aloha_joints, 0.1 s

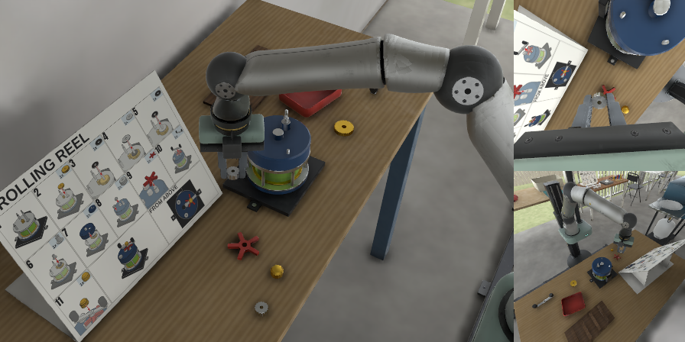R joints 9 38 30 71 -19 76 -102, 642 89 162, 0 0 -100, -84 -54 0, 23. Torso joints 432. Camera 195 784 1056, 34 -59 -74, -87 -50 1
[0.156, 0.668, 0.520, 1.236, -0.327, 1.318, -1.786, 0.21, 0.432]

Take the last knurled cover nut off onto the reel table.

[0.030, 0.666, 0.447, 1.284, -0.288, 1.254, -1.374, 0.00, 0.432]
